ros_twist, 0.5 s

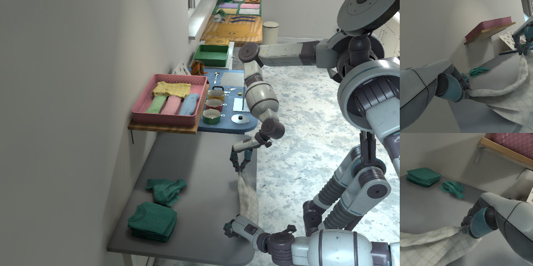R 474 18 851, 10 20 -97, 98 -17 7, 0, tips 19 50 154, 30 63 155, 6 62 154. L 466 404 849, 35 -42 -84, -80 34 -50, 0, tips 17 -57 153, 32 -62 155, 3 -65 157. Base. Camera 456 1285 1892, 13 -82 -56, -99 -15 -1

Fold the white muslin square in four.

right_twist: {linear: {x: 0.085, y: 0.000, z: -0.037}, angular: {x: 0.09, y: -0.24, z: 0.31}}
right_gripper: {position: 0.000}
right_thumb: {thumb_x: 0.000, thumb_y: 0.000, thumb_z: 0.000}
right_index: {index_x: 0.000, index_y: 0.000, index_z: 0.000}
right_middle: {middle_x: 0.000, middle_y: 0.000, middle_z: 0.000}
left_twist: {linear: {x: 0.086, y: 0.000, z: -0.037}, angular: {x: 0.10, y: -0.04, z: 0.18}}
left_gripper: {position: 0.000}
left_thumb: {thumb_x: 0.000, thumb_y: 0.000, thumb_z: 0.000}
left_index: {index_x: 0.000, index_y: 0.000, index_z: 0.000}
left_middle: {middle_x: 0.000, middle_y: 0.000, middle_z: 0.000}
cmd_vel: {linear: {x: 0.000, y: 0.000}, angular: {z: 0.000}}
